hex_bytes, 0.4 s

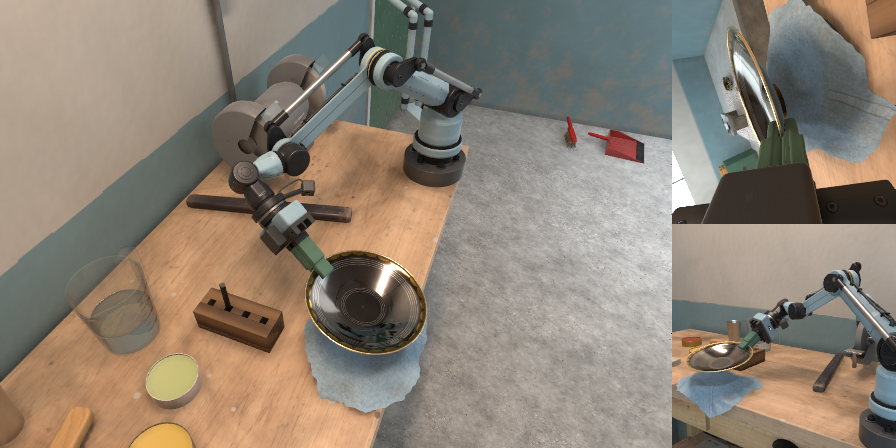R -30 599 523, 64 56 -52, -49 82 27, 4. Camera 713, -1 68 73, 100 1 0

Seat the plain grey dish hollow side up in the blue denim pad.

8A285088C8D787D94EFE9
